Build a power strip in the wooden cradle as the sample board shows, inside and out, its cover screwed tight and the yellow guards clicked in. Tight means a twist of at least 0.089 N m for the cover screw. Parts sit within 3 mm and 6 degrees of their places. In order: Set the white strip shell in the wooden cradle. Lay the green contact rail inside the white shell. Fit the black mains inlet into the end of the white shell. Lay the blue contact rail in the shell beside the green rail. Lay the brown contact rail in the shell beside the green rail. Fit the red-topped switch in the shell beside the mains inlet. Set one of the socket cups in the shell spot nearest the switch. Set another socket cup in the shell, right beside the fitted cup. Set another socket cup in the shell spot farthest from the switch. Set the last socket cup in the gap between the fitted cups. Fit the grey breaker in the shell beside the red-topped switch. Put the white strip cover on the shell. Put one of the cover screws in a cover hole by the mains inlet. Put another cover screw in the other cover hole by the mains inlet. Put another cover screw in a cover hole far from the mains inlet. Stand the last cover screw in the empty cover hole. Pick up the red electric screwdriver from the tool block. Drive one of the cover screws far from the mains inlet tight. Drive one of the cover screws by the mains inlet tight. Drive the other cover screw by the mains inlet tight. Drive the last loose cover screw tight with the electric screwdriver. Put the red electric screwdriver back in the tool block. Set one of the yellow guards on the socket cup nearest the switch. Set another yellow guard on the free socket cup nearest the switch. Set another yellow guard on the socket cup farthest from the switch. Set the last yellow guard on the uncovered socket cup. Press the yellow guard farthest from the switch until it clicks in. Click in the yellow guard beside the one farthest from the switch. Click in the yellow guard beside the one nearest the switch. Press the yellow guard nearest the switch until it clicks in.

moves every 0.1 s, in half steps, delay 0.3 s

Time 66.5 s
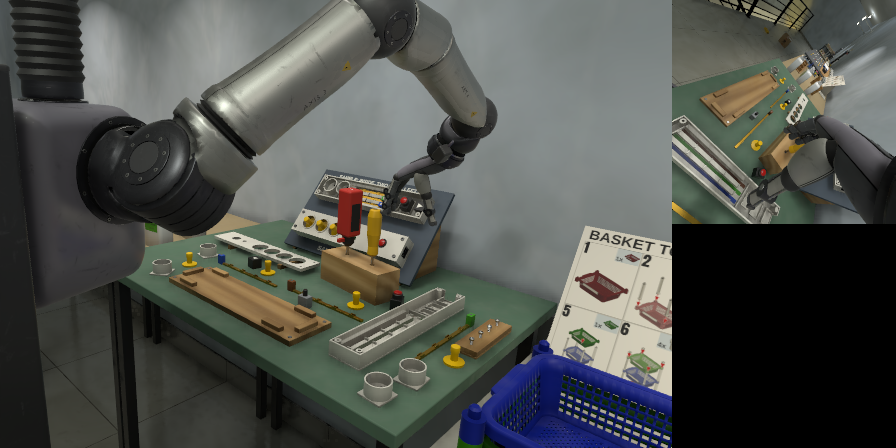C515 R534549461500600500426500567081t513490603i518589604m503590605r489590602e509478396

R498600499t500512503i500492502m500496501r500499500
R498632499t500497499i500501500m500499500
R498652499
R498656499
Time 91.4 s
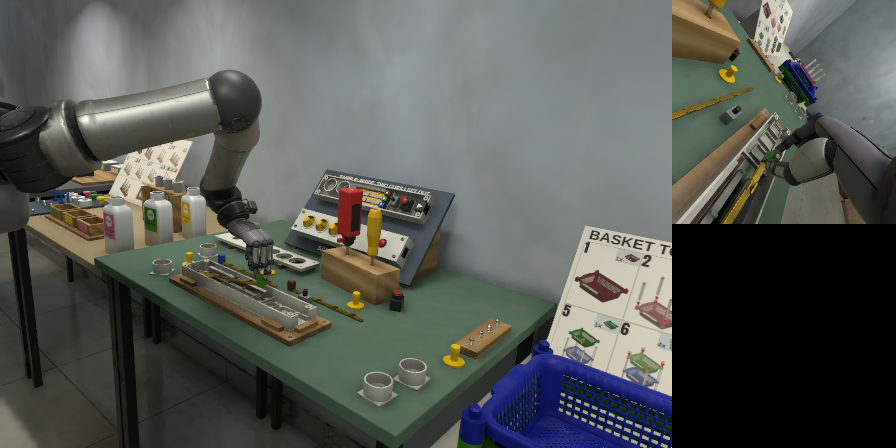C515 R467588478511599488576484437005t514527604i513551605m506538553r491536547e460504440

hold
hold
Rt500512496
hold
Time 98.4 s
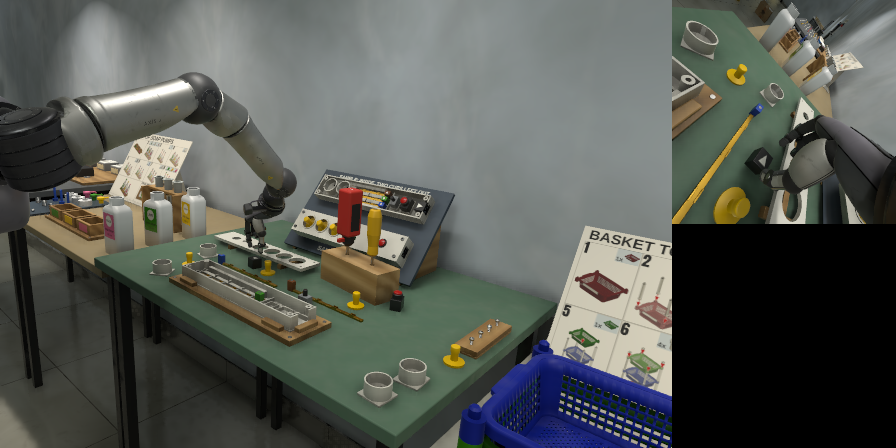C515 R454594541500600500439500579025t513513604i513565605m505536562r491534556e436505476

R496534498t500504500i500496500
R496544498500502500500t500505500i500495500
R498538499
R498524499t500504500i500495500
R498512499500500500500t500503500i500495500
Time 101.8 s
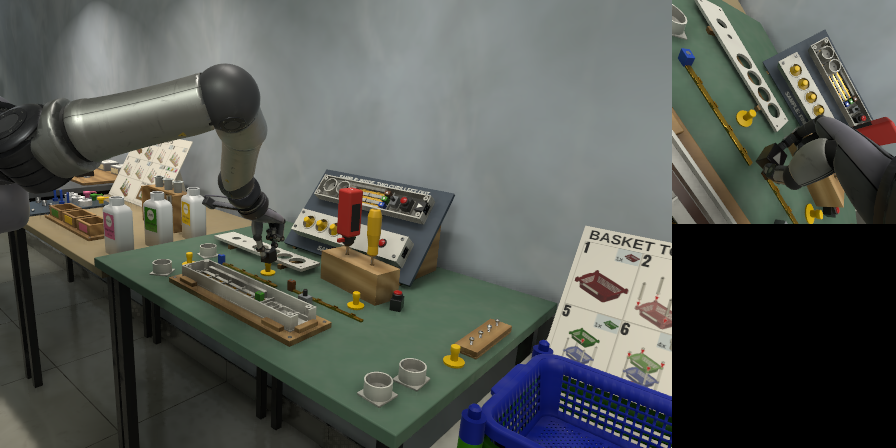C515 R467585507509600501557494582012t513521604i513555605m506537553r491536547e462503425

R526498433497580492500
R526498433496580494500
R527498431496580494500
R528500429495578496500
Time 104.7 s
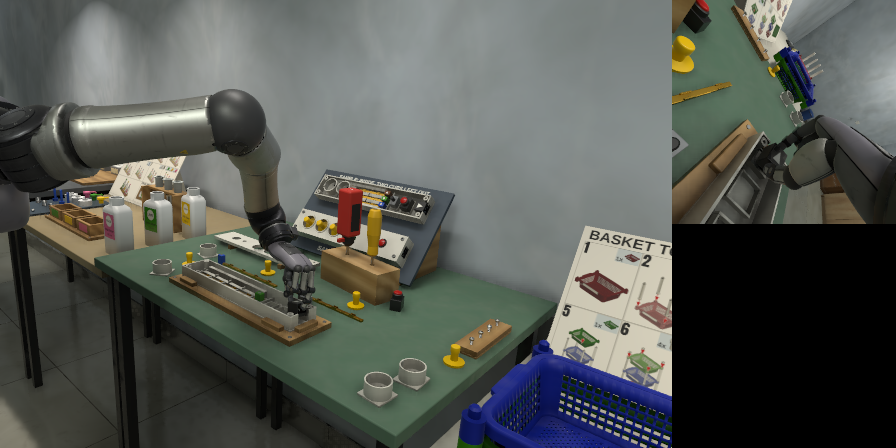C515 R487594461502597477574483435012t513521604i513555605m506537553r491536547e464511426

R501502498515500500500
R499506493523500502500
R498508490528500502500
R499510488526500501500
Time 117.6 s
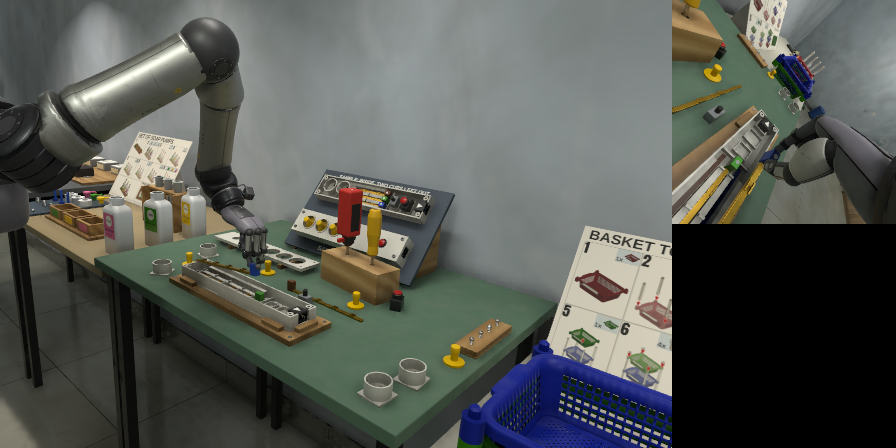C515 R464581474508599491574488433006t515525604i514549605m506538553r492536547e451486442

R498510499500496500500
R497506501500494500500t500514496i501488496
R497502501500492500500
R498500499500492500500
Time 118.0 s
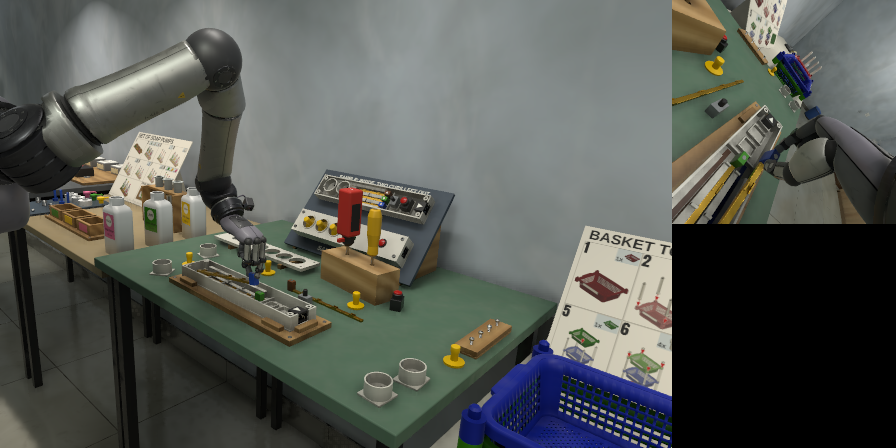C515 R464586474509599488573486433006t515525604i514549605m506538553r492536547e451489447

R498500499500490500500
R498502499
R498506499
R498510499500502500500
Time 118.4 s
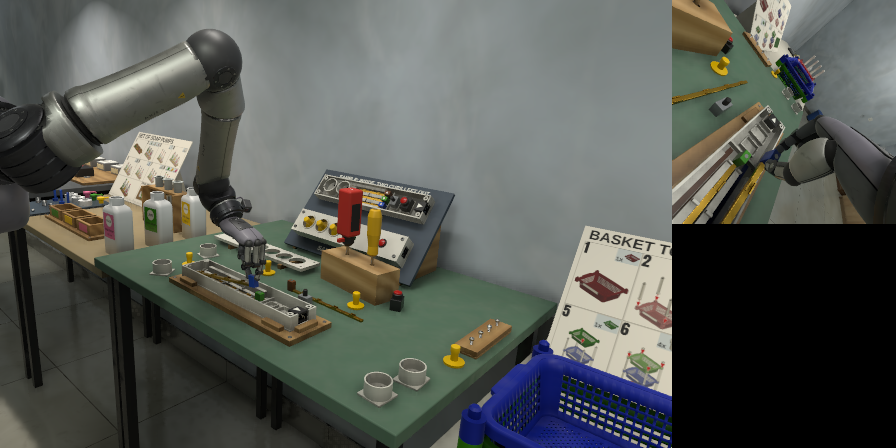C515 R464586474509599488576486437006t514525604i513550606m506538553r492536547e451489447

R498510499501506498500
R497510501
R497506501500504500500
hold
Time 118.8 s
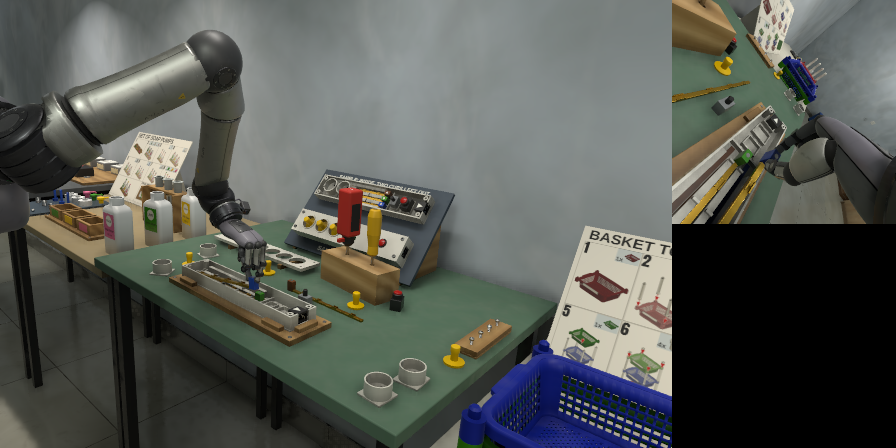C515 R464588474509599488577486438006t514526604i513550606m506538553r492536547e451490447

hold
hold
hold
R498506499505500498500
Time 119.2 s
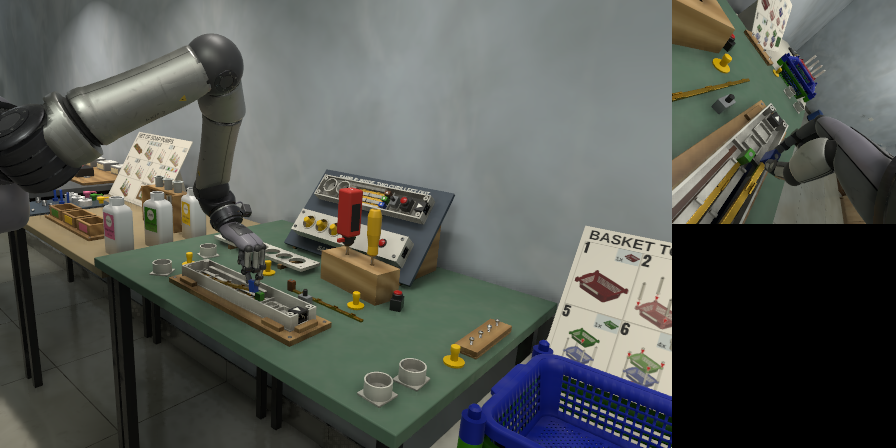C515 R464589474509599488576486436006t514526604i513550606m506538553r492536547e452491449

R497514501507498499500
R496518500510498502500
R497518501509498504500
R496518500508500506500
R497518501507500508500
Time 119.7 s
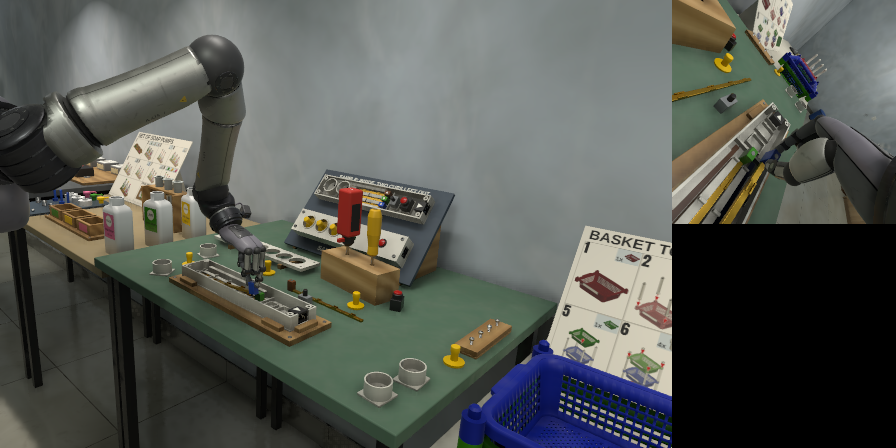C515 R464590474509599491576487436006t514526604i513550606m506538553r492536547e452491448

R498518499507500508500
R499516497506500507500
R499514497506500507500
R501512498
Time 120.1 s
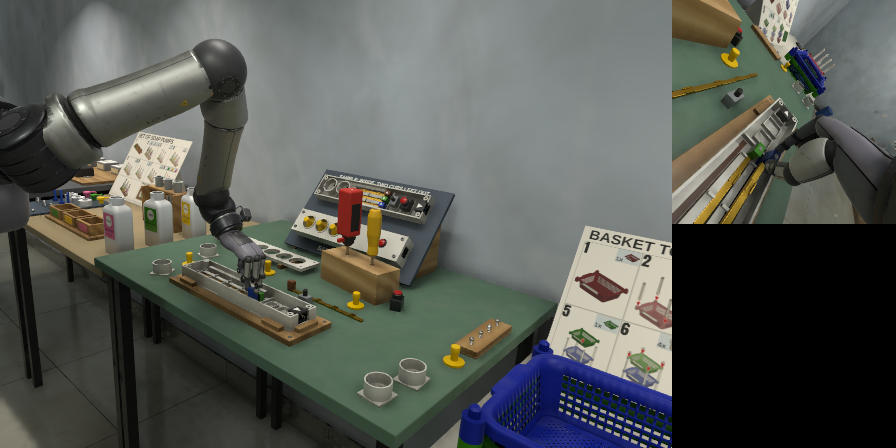C515 R463594475506600496576493436006t514526604i513550606m506538553r492536547e453493447

R501512498505500504500t500512496i502486495
R500508500
hold
R498500499502500501500
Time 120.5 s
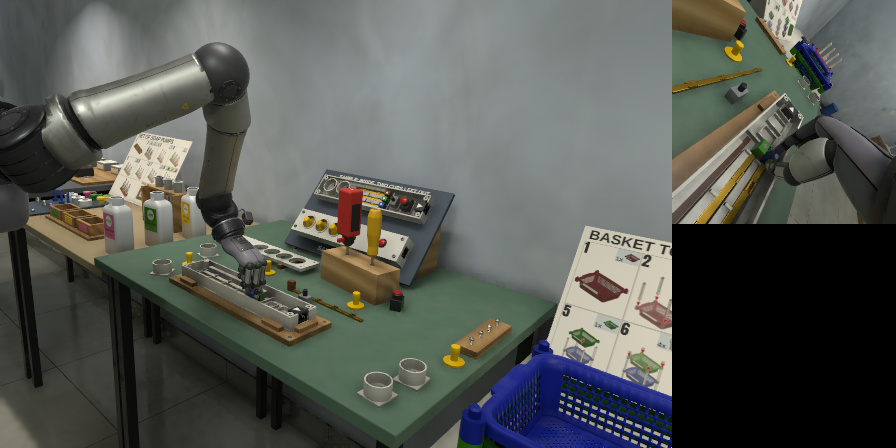C515 R464596474502600499577498436006t514526604i513550606m506538553r492536547e455494445

hold
hold
hold
Rt500506499i501493498
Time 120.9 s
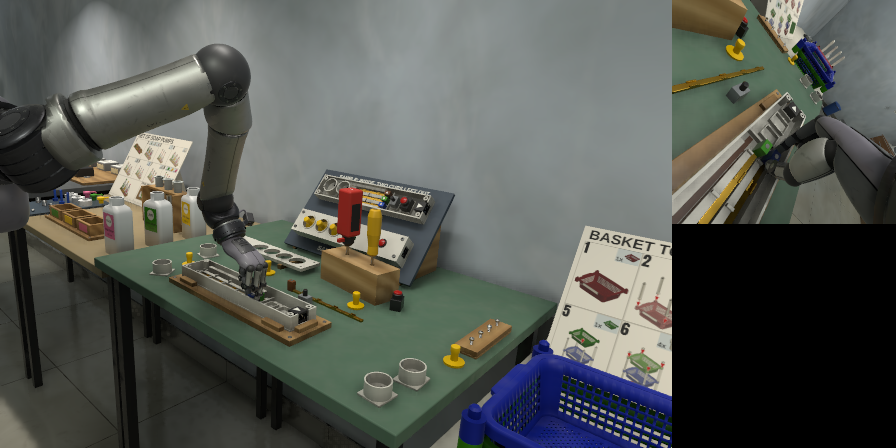C515 R464597474501600500577499436006t513526604i513550606m506538553r492536547e455495445

Rt500501500i500501500
Rt500498500i500502500
Rt500497500i500503500
Rt500496500i499503500
Rt500494500i499507500m500500502r500499502
Rt500493500m500497504r500499504
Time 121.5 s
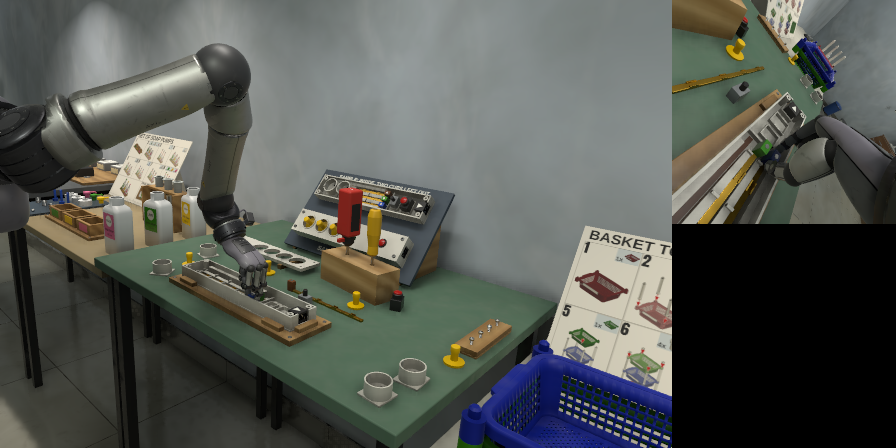C515 R464597474501600500577500436008t513524604i513551606m506538553r492536547e455495444

R497500501t500493500i500503499m500500504r500498505
Rm500498504r500499505
Rt500496501m500500506r500499505
hold
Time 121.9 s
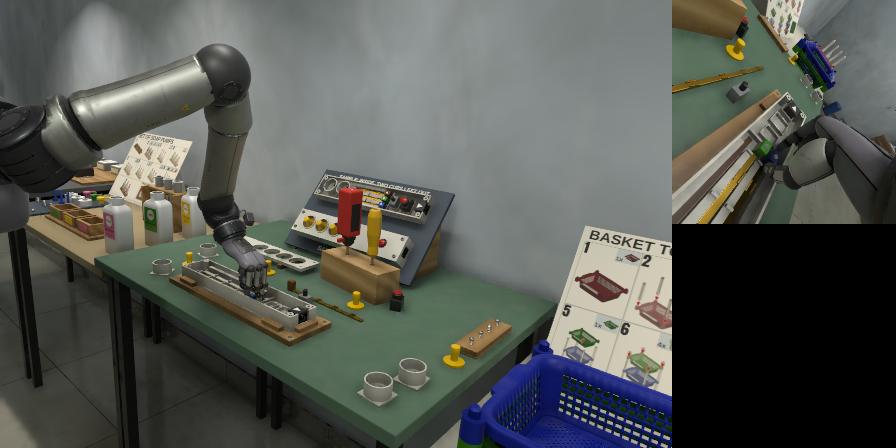C515 R464597474501600500577500436014t513520604i512557606m506537554r492535549e455495444

Rr500500502
R500488504
R505464513
R520454542500502500500i500503500
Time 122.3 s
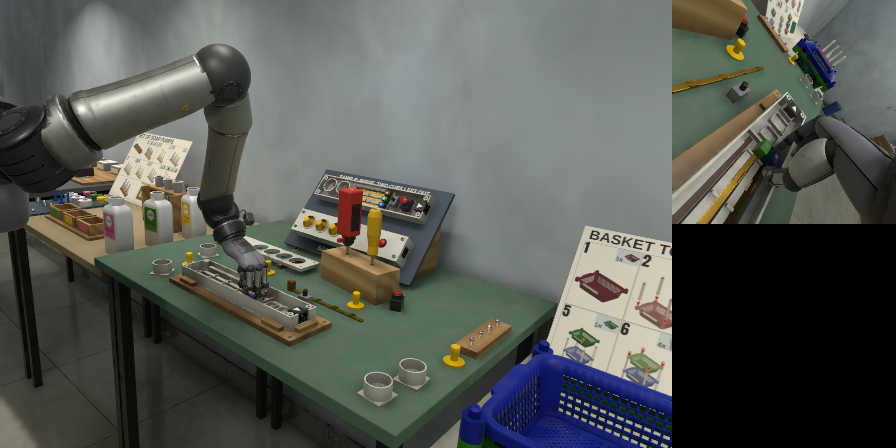C515 R464597474501600500577500436017t513517604i512558605m506536561r492533555e455495444

R542462583500504500500t500502500
R558480619500506500500t500503499i500502500
R569494639497506501500
R563506632499506502500t500502500
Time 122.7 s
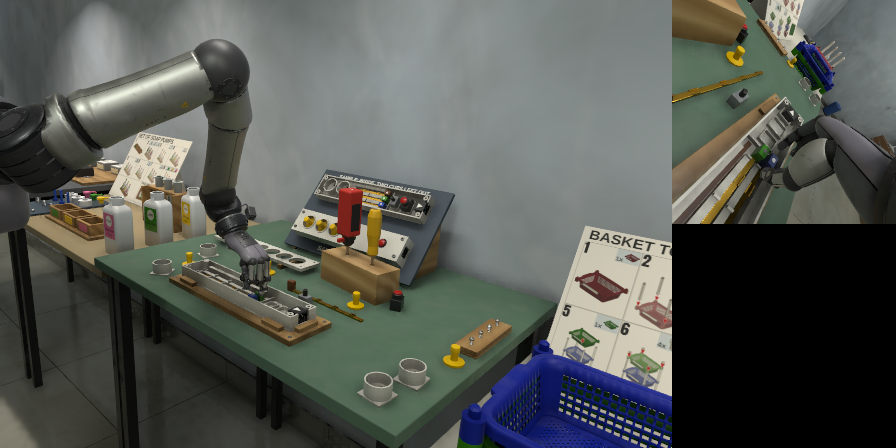C515 R465593477501600500577500436020t513515605i512558605m506536562r492534555e455493443

R550516606
R532518570
R517512536503502499500
hold
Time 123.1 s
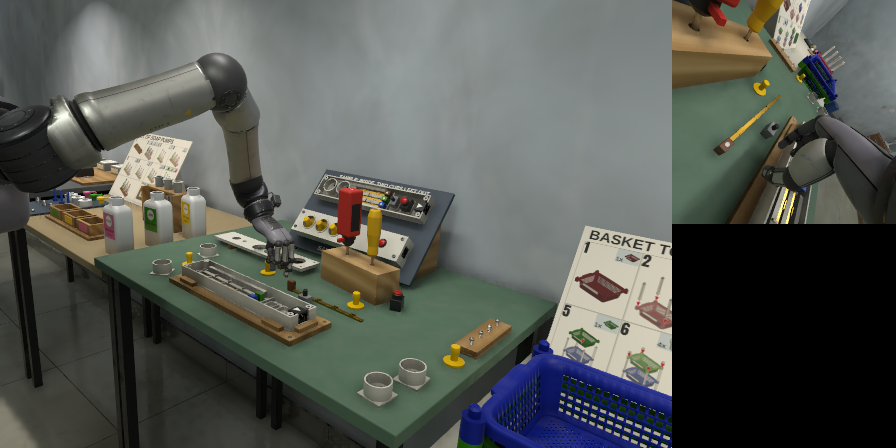C515 R476591497500600499574499433018t513518604i513560605m506536562r492534555e451499456

hold
hold
hold
hold
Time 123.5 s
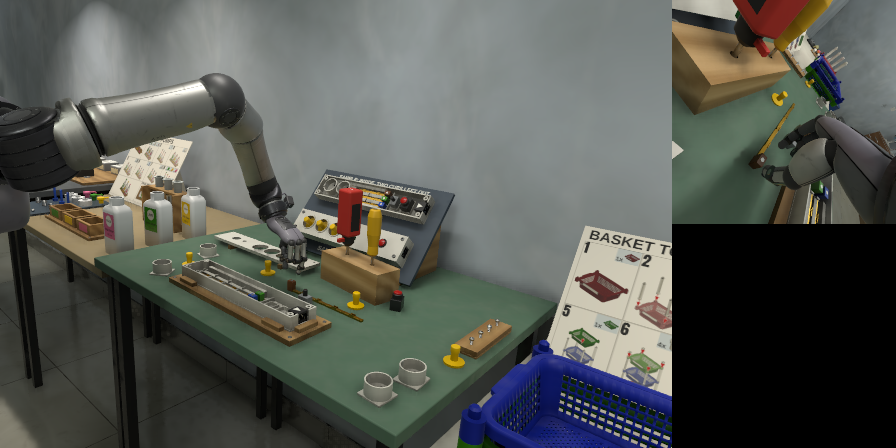C515 R480594506500600500573500432017t513518605i513560605m506536562r492534555e450505463

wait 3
R498516499
R497532501500498500500t500504500i500497500
R497542501t500505500i500496500
R497538501t500505500i500496500
R498524499t500505500i500496500
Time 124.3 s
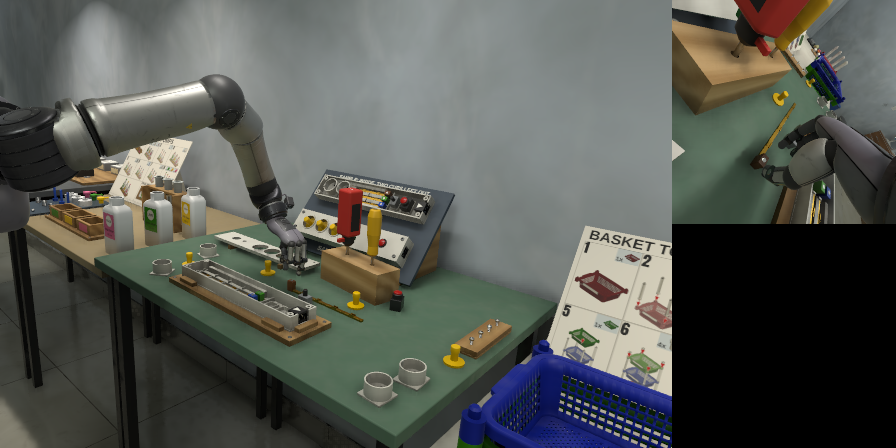C515 R480594506500600500573500432017t513518605i513560605m506536562r492534555e450505463

Rt500504500i500496500
Rt499505500i500496500
Rt499505500i500496500
Rt500501500
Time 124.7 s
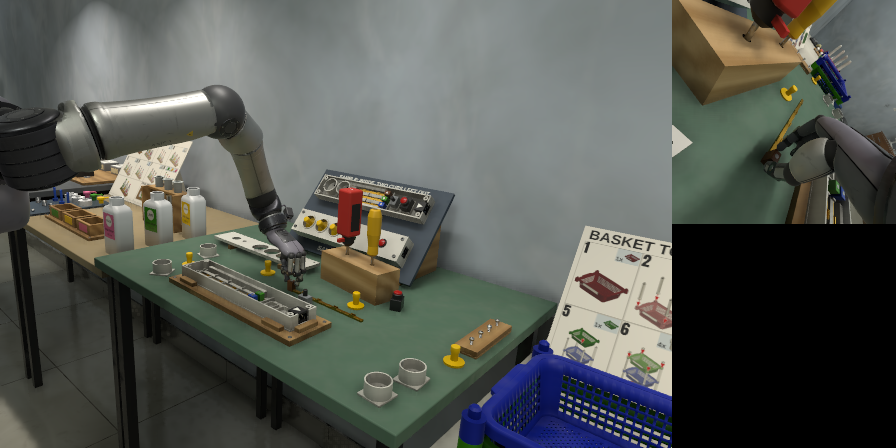C515 R480601506500600500574500432010t513524605i513556605m506536562r492534555e449509465

Rt501504499i501496499
Rt501509497i501491497m500500498r500500498
Rt501513495i502488496m500500497
Rr500500497
Rt501513496i502488496m500500497
Rr500500498
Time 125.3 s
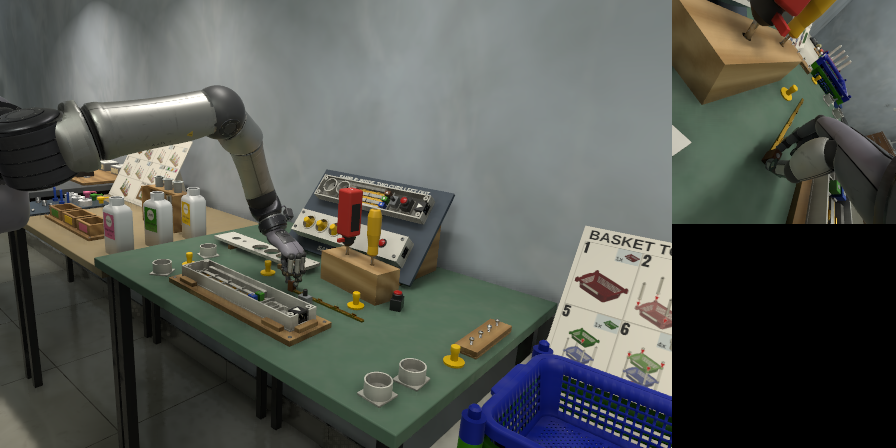C515 R480601506500600500574500432004t513528605i513553605m506536560r492534554e449510465

Rm500500497r500500498
R497484501
R497460501m500500497r500500498
R496424498
R495390496m500500498r500500498
R486380474
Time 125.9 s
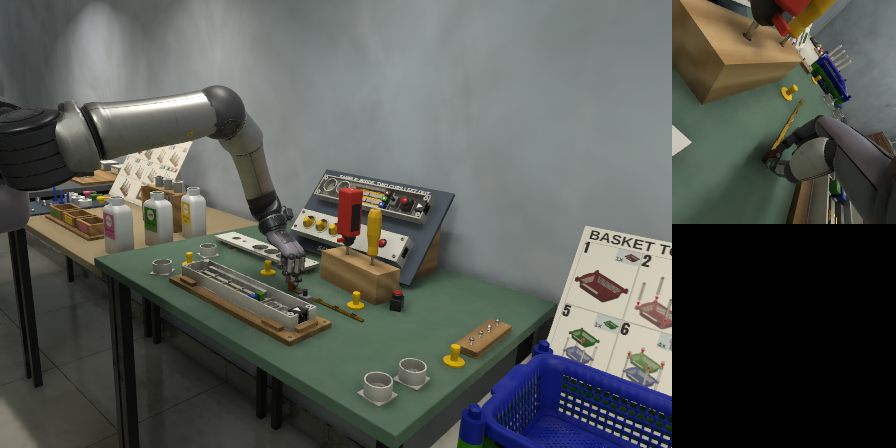C515 R480601506500600500574500432004t513528604i513552605m506536556r492534551e449509465

R468396435
R456428408498492499500m500501499r500501499
R454462398500476500500
R457484410500456500500
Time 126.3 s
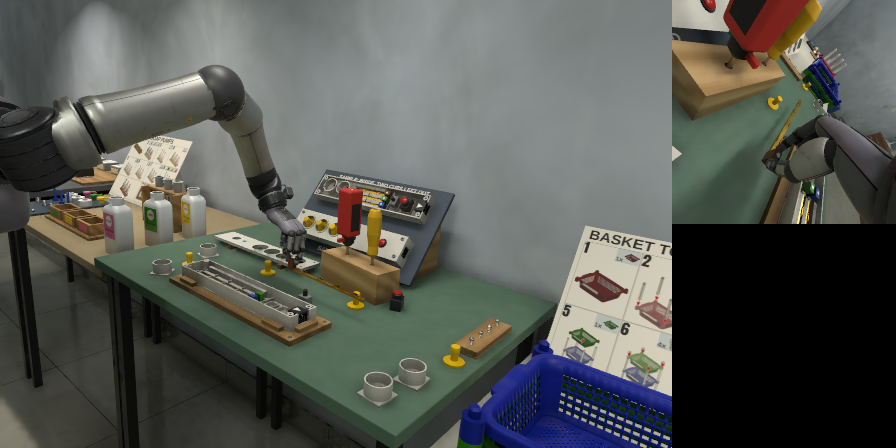C515 R480586505500600500574500432004t513528604i513553605m506536554r492534549e450500460

R463496426499438502500
R469498442499424502500i502487496r500501499
R472500450498418504500
R474500455498416504500
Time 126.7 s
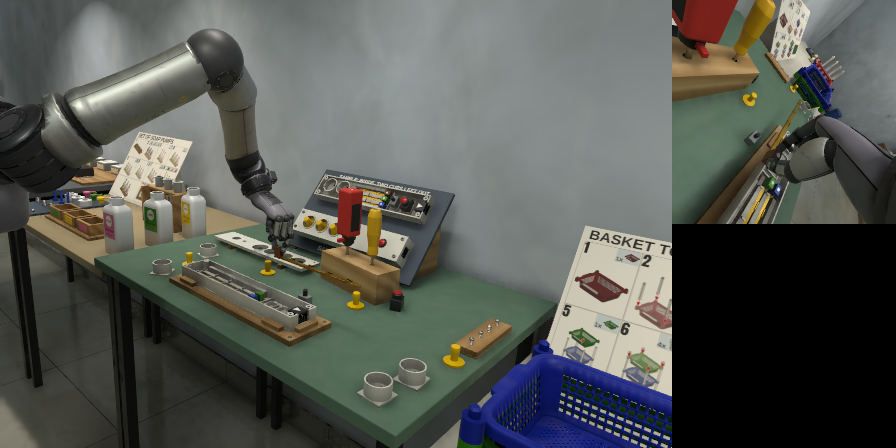C515 R473577490500600501581500441004t513528604i513553605m506537553r492535548e453489443

R476500456498414504500
R476500461499416502500e486486401
R478500466499420502500e454444446
R479498469499424502500e421400506
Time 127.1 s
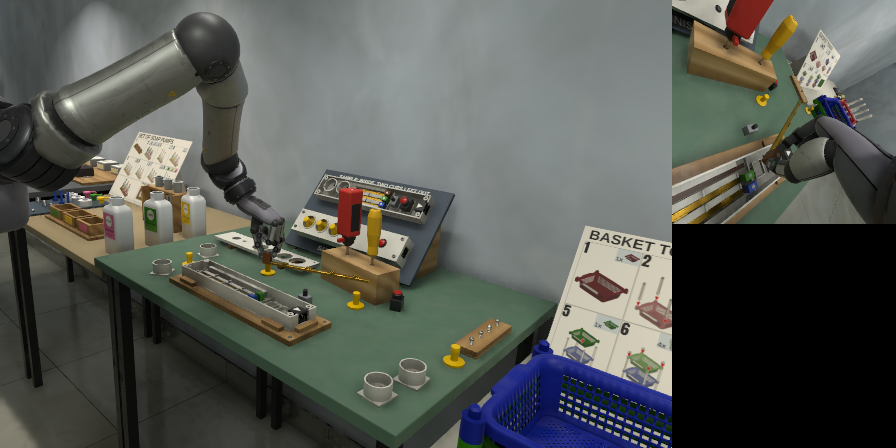C515 R469577482499600500597501477004t513528604i513553605m506537553r492535547e454486425

R482496468499424502500e402388541
R481496465498424504500e407406550
R481498465497432503500e430438538
R482500468496440505500e453464527
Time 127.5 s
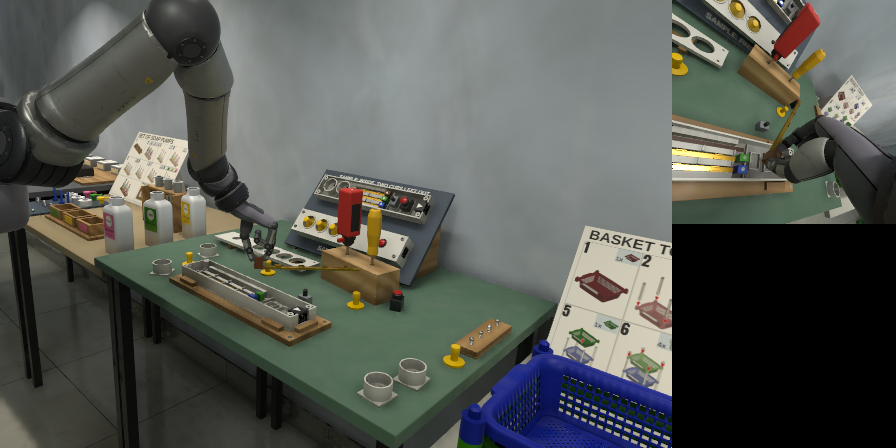C515 R466577475498600499595502530004t513528604i513553605m506537553r492536547e448479415

R484500473497446503500e468480516
R487500476497450503500e480488511
R488500479497452501500e487492505
R488500479497452501500e492494503
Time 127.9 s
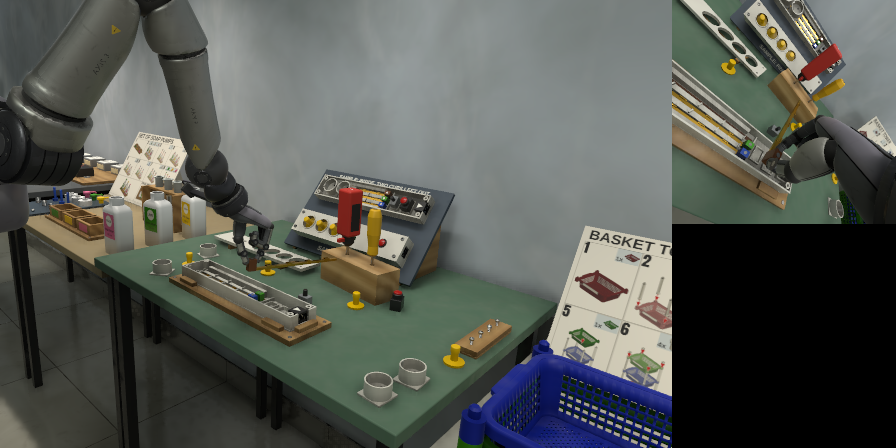C515 R463577469498600498576503565004t513528604i513553605m506537553r492536547e435466421

R488500479497452501500e495496502
R492498490497448501500e503502497
R501496503497442501500e508504512
R509496515497434501500e504506554
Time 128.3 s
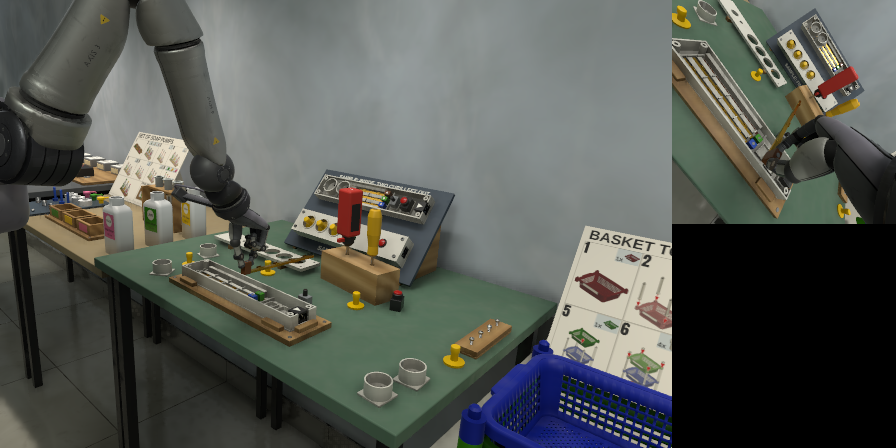C515 R462577465498600496554505584004t513528604i513553605m506537553r492536547e433464423

R513496525496426500500e496510599
R511496534495418502500e499518609
R510496540495414502500
R515498540496414500500
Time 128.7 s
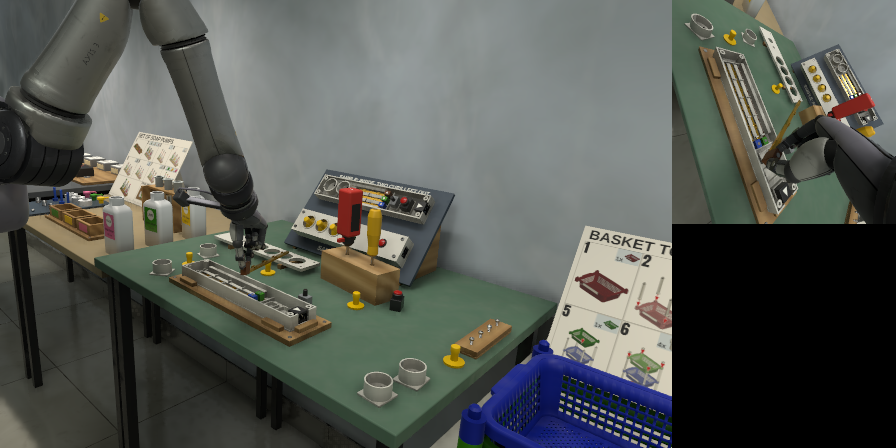C515 R462576465500600495525505597004t513528604i513553605m506537553r492536547e433465426

R519498541497414501500
R520498542498416499500
R520498544498420499500e523540546
R519502541498428499500e524540539
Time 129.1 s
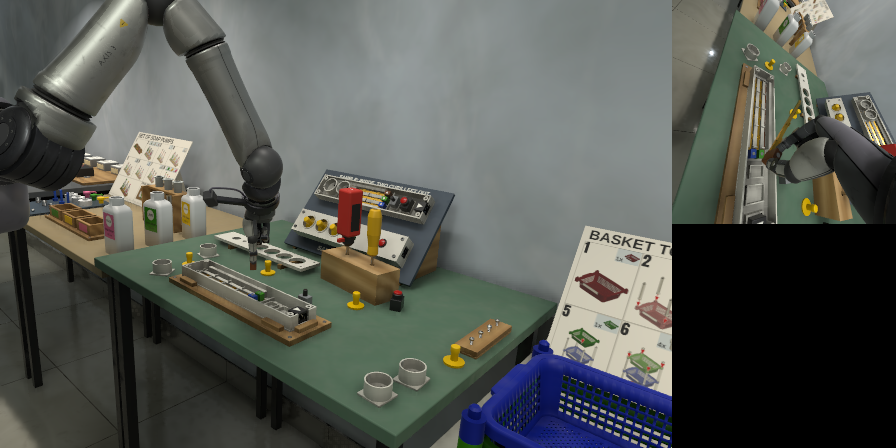C515 R465576471503600492477508597004t513528604i513553605m506537553r492536547e433468442

R514514533498448499500
R510522522501468498500
R504518511501484498500
hold
